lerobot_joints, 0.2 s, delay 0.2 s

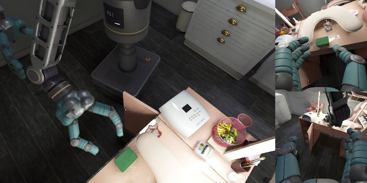R joints 28 56 14 94 44 59 -59, 690 -33 1017, 1 94 -33, 99 3 14, 202, tips 0 -119 232, 37 116 235, 0 116 235, -37 116 235. L joints -5 73 -9 74 96 -68 32, 838 399 891, 16 83 -54, 88 -36 -29, 99, tips 0 66 232, 37 -62 235, 0 -62 235, -37 -62 235. Torso joints 173. Camera 930 566 1534, -47 -21 -85, -48 88 5
{"right_j1.pos": 28.1, "right_j2.pos": 55.8, "right_j3.pos": 13.8, "right_j4.pos": 93.5, "right_j5.pos": 43.9, "right_j6.pos": 58.5, "right_j7.pos": -59.0, "right_grip.pos": 100, "right_thumb_x.pos": 0.0, "right_thumb_y.pos": -119.0, "right_thumb_z.pos": 232.1, "right_index_x.pos": 36.8, "right_index_y.pos": 116.3, "right_index_z.pos": 234.7, "right_middle_x.pos": 0.0, "right_middle_y.pos": 116.3, "right_middle_z.pos": 234.7, "right_ring_x.pos": -36.8, "right_ring_y.pos": 116.3, "right_ring_z.pos": 234.7, "left_j1.pos": -5.2, "left_j2.pos": 73.2, "left_j3.pos": -8.6, "left_j4.pos": 74.2, "left_j5.pos": 95.9, "left_j6.pos": -68.4, "left_j7.pos": 31.9, "left_grip.pos": 49, "left_thumb_x.pos": 0.0, "left_thumb_y.pos": 65.5, "left_thumb_z.pos": 232.0, "left_index_x.pos": 36.8, "left_index_y.pos": -61.8, "left_index_z.pos": 234.7, "left_middle_x.pos": 0.0, "left_middle_y.pos": -61.8, "left_middle_z.pos": 234.7, "left_ring_x.pos": -36.8, "left_ring_y.pos": -62.3, "left_ring_z.pos": 234.7, "t1.pos": 173.4}

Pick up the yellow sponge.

{"right_j1.pos": 28.1, "right_j2.pos": 55.8, "right_j3.pos": 13.8, "right_j4.pos": 93.5, "right_j5.pos": 43.9, "right_j6.pos": 58.5, "right_j7.pos": -58.9, "right_grip.pos": 100, "right_thumb_x.pos": 0.0, "right_thumb_y.pos": -119.0, "right_thumb_z.pos": 232.1, "right_index_x.pos": 36.8, "right_index_y.pos": 116.3, "right_index_z.pos": 234.7, "right_middle_x.pos": 0.0, "right_middle_y.pos": 116.3, "right_middle_z.pos": 234.7, "right_ring_x.pos": -36.8, "right_ring_y.pos": 116.3, "right_ring_z.pos": 234.7, "left_j1.pos": -4.4, "left_j2.pos": 76.3, "left_j3.pos": -9.4, "left_j4.pos": 70.7, "left_j5.pos": 95.6, "left_j6.pos": -69.2, "left_j7.pos": 31.4, "left_grip.pos": 49, "left_thumb_x.pos": 0.0, "left_thumb_y.pos": 65.4, "left_thumb_z.pos": 231.9, "left_index_x.pos": 36.9, "left_index_y.pos": -62.0, "left_index_z.pos": 234.8, "left_middle_x.pos": 0.0, "left_middle_y.pos": -62.0, "left_middle_z.pos": 234.8, "left_ring_x.pos": -36.9, "left_ring_y.pos": -62.5, "left_ring_z.pos": 234.8, "t1.pos": 173.4}
